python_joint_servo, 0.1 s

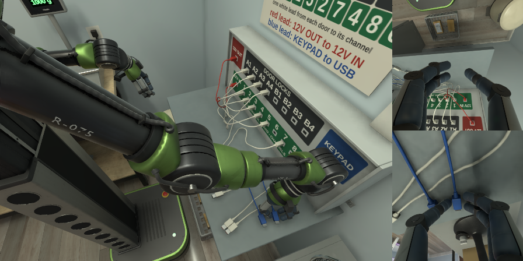R joints 9 29 45 -4 -113 10, 533 -326 18, -2 -18 -98, 96 -26 3, 20, tips 0 -19 146, 12 18 146, -12 18 147. L joints -10 -51 139 -42 -71 -76, 252 259 165, 37 -8 -93, 21 98 0, 24, tips 0 21 146, 12 -20 146, -12 -20 146. Torso joints 822. Base. Camera 267 -428 657, 16 62 -76, 95 -30 -5
right.servo_j([0.158, 0.502, 0.782, -0.075, -1.965, 0.173])
right.gripper.move(0.020)
right.move_thumb(0.000, -0.019, 0.146)
right.move_index(0.012, 0.018, 0.146)
right.move_middle(-0.012, 0.018, 0.147)
left.servo_j([-0.182, -0.882, 2.432, -0.735, -1.246, -1.324])
left.gripper.move(0.024)
left.move_thumb(0.000, 0.021, 0.146)
left.move_index(0.012, -0.020, 0.146)
left.move_middle(-0.012, -0.020, 0.146)
torso.move(0.822)
base.move(0.000, 0.000, 0.000)

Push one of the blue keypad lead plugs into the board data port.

right.servo_j([0.158, 0.504, 0.773, -0.074, -1.959, 0.173])
right.gripper.move(0.015)
right.move_thumb(0.000, -0.014, 0.146)
right.move_index(0.012, 0.014, 0.146)
right.move_middle(-0.012, 0.013, 0.147)
left.servo_j([-0.182, -0.881, 2.432, -0.734, -1.247, -1.325])
